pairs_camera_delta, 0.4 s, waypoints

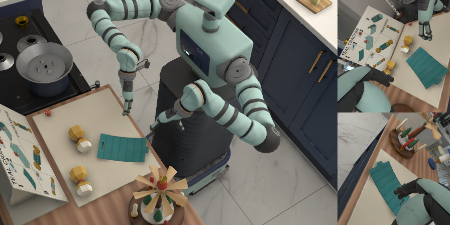R -164 -42 1633, -25 42 87, 8 91 -41, 81, tips 13 -10 103, 18 89 104, 3 90 105. L -3 60 1448, 3 66 75, 99 -10 5, 81, tips 13 10 103, 18 -89 104, 3 -90 105. Base. Camera 1433, 11 -59 -80

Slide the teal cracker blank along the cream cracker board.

R: position x=-8 y=+39 z=+51 thumb thumb_x=+0 thumb_y=+0 thumb_z=+0 index index_x=+0 index_y=+0 index_z=+0 middle middle_x=+0 middle_y=+0 middle_z=+0 | L: position x=-61 y=+75 z=+110 rotation rx=-1.9 ry=+8.9 rz=+7.2 | base forward=+0 left=+0 turn_left=+0.0
